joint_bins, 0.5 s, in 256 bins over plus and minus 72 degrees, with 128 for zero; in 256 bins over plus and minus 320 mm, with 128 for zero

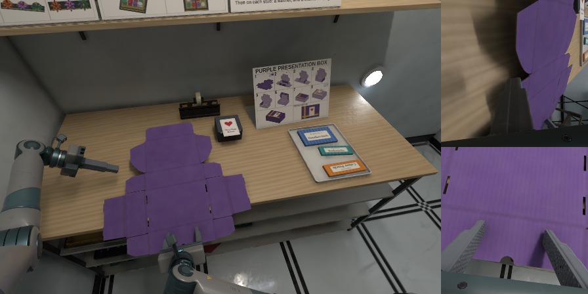R joints 4 4 -71 105 -35 -81 62, 397 112 799, 70 11 -71, 15 -99 0, 90. L joints 31 29 5 55 75 -100 -5, 637 378 889, 12 -79 -60, 10 -59 80, 0. Torso joints 855. Base. Camera 132 -3 1576, 65 -5 -76, -7 -100 0

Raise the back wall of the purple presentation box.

128 128 128 128 128 128 128 179 126 117 124 125 123 140 126 0 128 128 128 128
